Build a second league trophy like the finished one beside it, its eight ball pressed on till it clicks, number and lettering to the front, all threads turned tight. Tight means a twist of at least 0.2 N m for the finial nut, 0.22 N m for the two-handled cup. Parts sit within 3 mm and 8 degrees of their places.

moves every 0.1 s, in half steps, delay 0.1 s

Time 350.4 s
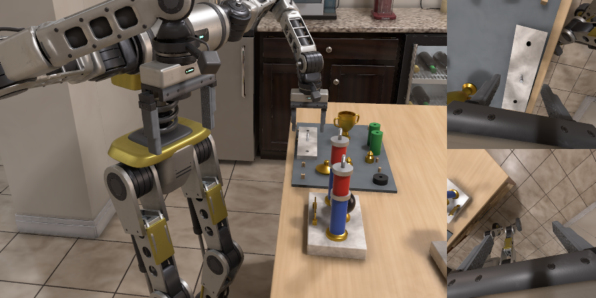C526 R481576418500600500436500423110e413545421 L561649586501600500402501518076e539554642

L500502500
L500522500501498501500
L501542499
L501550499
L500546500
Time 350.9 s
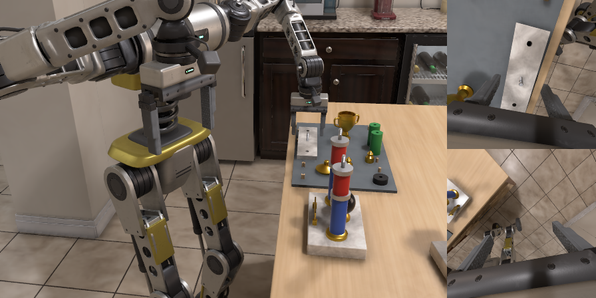C526 R481576418500600500436500423110e413545421 L561655585500600501401500517076e544556639

L500530500
L501512499
L500502500
hold
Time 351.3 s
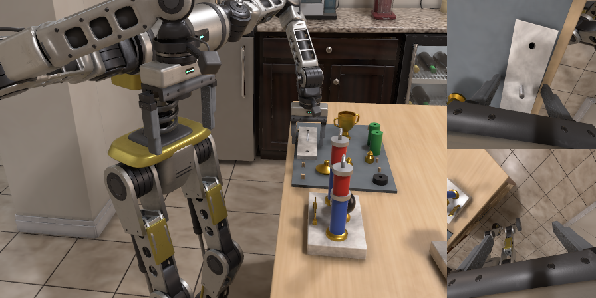C526 R481576418500600500436500423110e413545421 L561660586500600501401500517076e546558637

L500500500500500500491
hold
hold
hold
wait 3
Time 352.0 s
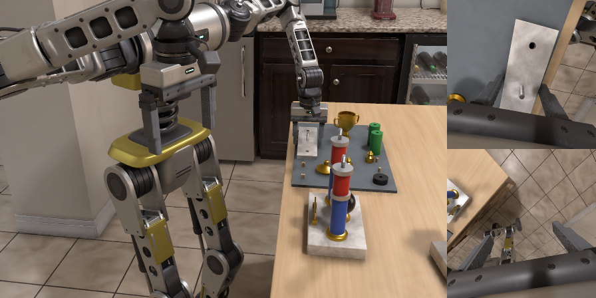C526 R481576418500600500436500423110e413545421 L561660585500600501401500517067e546558637

hold
L500500500500500500482
hold
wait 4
L500486500
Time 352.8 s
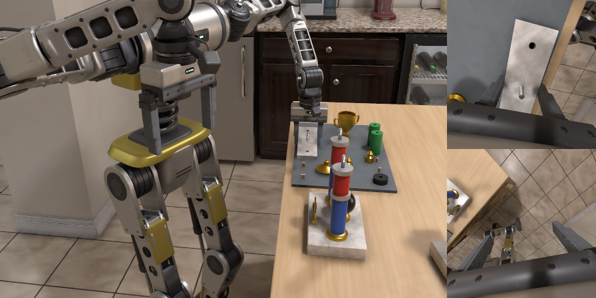C526 R481576418500600500436500423110e413545421 L561660585500600501401500517059e546558637

L501472496
L512456473494500500500
L522446444492500500500
L528448420493500502500
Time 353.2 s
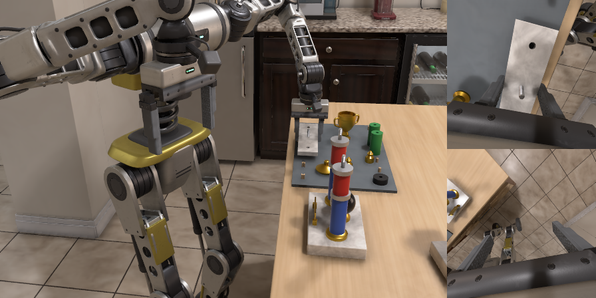C526 R481576418500600500436500423110e413545421 L563654582500600498401500517059e545557638

L526458407496502502500
L521464403500504500500
L514468402501506499500
L501468401504508498500
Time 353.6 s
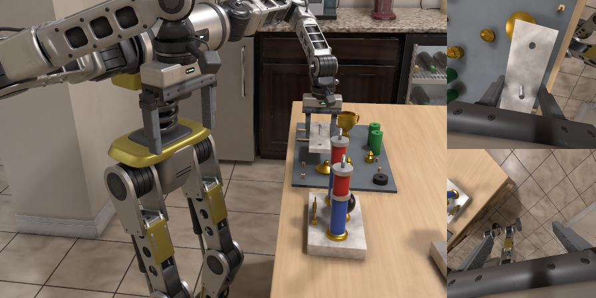C526 R481576418500600500436500423110e413545421 L567645562499600497402499519059e557564628

L490466401507508498500
L476462405508508497500e560522408
L464460410507510498500e553512407
L454456417504508498500
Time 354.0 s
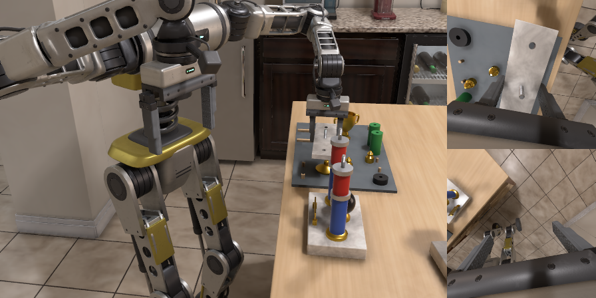C526 R481576418500600500436500423110e413546421 L564638541501600502403500525059e569569608

L449454423503506500500
L446450423500506500500
L447446422
L453444421497500500500
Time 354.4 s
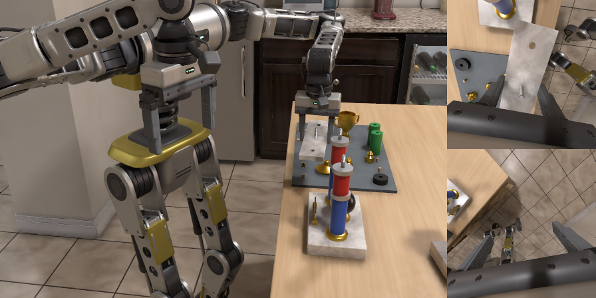C526 R481576418500600500436500423110e413546421 L553628525501600504404500529059e575570588

L460442420496496502500
L468440416493494502500
L475440415494494500500
L486444411496494502500e494468415
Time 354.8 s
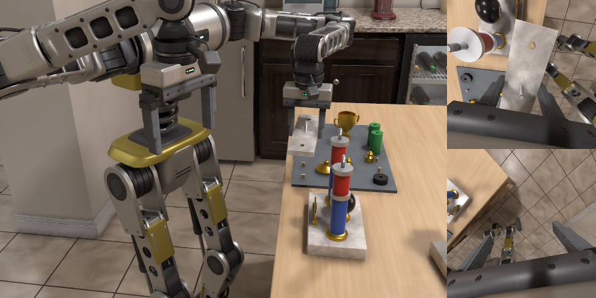C526 R481576418500600500436500423110e413546421 L545616507500600501404500527059e576567569

L499450407494494503500
L514456405494492500500
L524462406494492500500
L528472417494492500500
